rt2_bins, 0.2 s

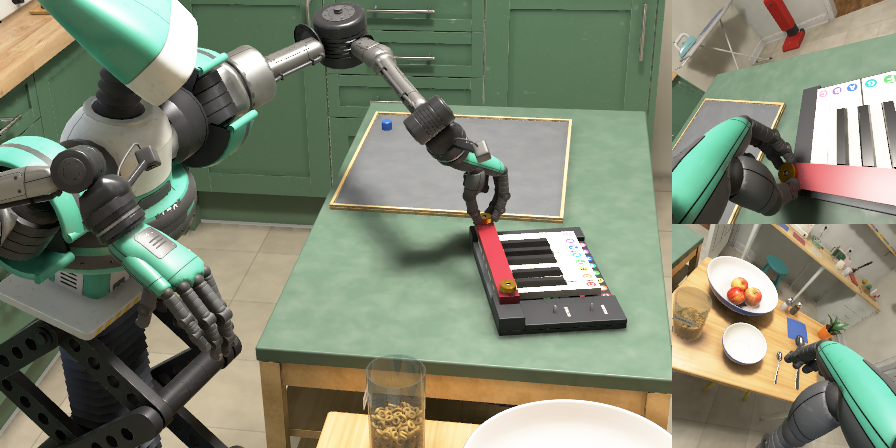R 403 -332 218, 1 0 -100, 100 1 1, 96, tips 15 -12 123, 21 106 124, 4 106 125, -13 107 122, -28 104 102. L 519 359 63, 1 0 -100, -46 -89 -1, 16, tips 16 -31 124, 24 -61 125, 6 -63 125, -10 -40 63, -21 -40 57. Base. Camera 1086 -1215 915, -42 78 -46, 89 45 -4

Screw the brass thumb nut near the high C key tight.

0 128 128 128 128 128 128 0 128 128 128 128 128 128 128 128 128 128 128 128 128 128 128 128 128 128 128 128 100 252 128 128 128 128 128 128 128 128 128 128 128 127 129 127 127 128 128 128
